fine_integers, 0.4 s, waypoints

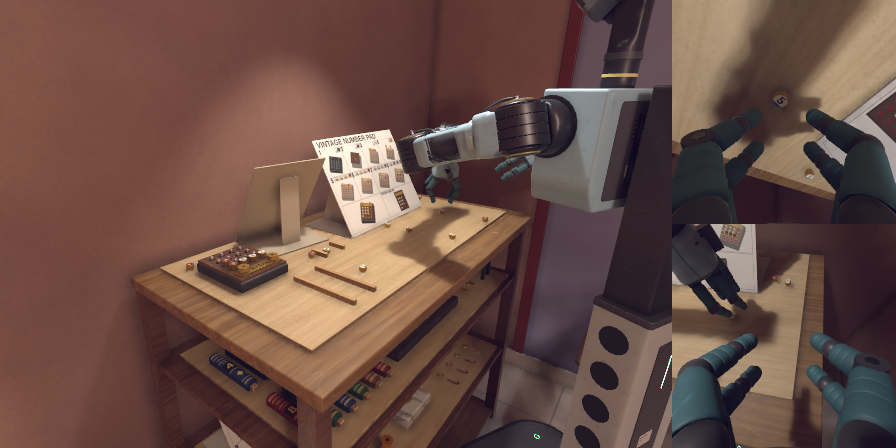R 481 -194 149, 65 46 -61, 58 -82 0, 49, tips 19 -32 131, 19 32 131, -19 32 131, -19 -32 131. L 553 0 66, 21 -11 -97, 51 86 1, 41, tips 19 28 131, 19 -29 131, -19 -29 131, -19 29 131. Base. Camera -474 876 418, 86 -40 -33, -42 -91 0
48139,-19409,14903,-24768,-7878,-12266,4852,1857,-3241,13068,1857,3231,13131,-1857,3177,13106,-1857,-3152,13071,55272,-48,6627,7673,28075,-757,4061,1870,2831,13112,1857,-2850,13104,-1857,-2857,13126,-1857,2854,13108,0,0,0

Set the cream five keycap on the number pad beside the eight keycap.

48112,-19315,14928,-24769,-7893,-12264,4815,1857,-3245,13065,1857,3238,13125,-1857,3190,13099,-1857,-3234,13068,55608,-666,6448,7744,27966,-936,4090,1875,2836,13109,1857,-2887,13095,-1857,-2865,13120,-1857,2863,13102,0,-1,0
